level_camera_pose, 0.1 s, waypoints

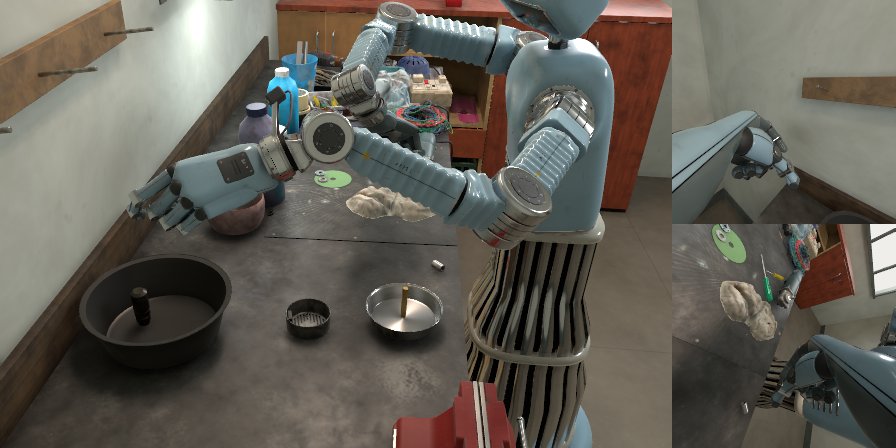R 150 630 1221, 23 81 -54, 53 37 77, 11, tips 17 64 127, 16 113 127, 7 70 81, -9 63 71, -20 60 62. L -232 435 750, -52 74 42, 74 15 65, 22, tips 17 -57 128, 16 -122 128, 7 -68 81, -9 -63 72, -21 -61 62. Camera 817, 0 52 85, 100 -1 0
R538657555523581446553537577011t500500500i500500500m500500500r500500500l500500500 L442609437448574542574515565022t500500500i500500500m500500500r500500500l500500500

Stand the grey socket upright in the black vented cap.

R542666551533576444561528574009t499500500m500499500l501500500 L443607436448574542574515565023t498501500m500499500r500500499
